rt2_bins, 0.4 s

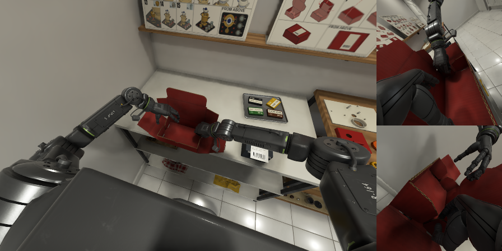R 482 72 814, 23 6 -97, 16 98 9, 0, tips 14 31 90, 16 42 92, 6 38 50, -9 36 47, -18 35 43. L 457 237 900, 5 -13 -99, -36 92 -14, 81, tips 12 11 103, 18 -88 105, 3 -90 105, -11 -90 102, -24 -88 86. Base. Head 18 55. Camera 120 24 1419, 54 18 -82, 31 -95 0

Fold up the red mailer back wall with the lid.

0 128 128 128 128 128 128 254 128 128 128 128 128 128 128 128 128 128 128 128 128 128 128 130 108 144 114 119 153 0 128 128 128 128 128 128 128 128 128 128 128 128 128 128 128 128 128 128 128 128
